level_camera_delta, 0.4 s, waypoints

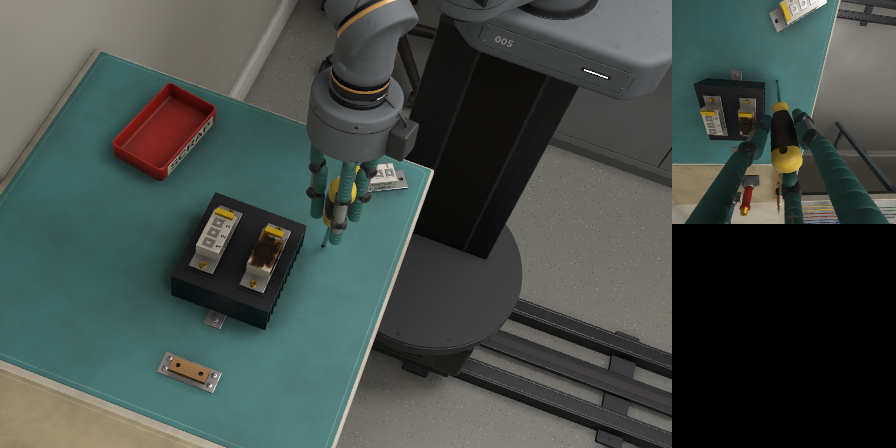R 129 927 621, 2 99 -16, 88 6 47, 38. Base. Camera 1915, 11 83 55, 99 -14 0

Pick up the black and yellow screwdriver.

R498503508508500501500 B500500500
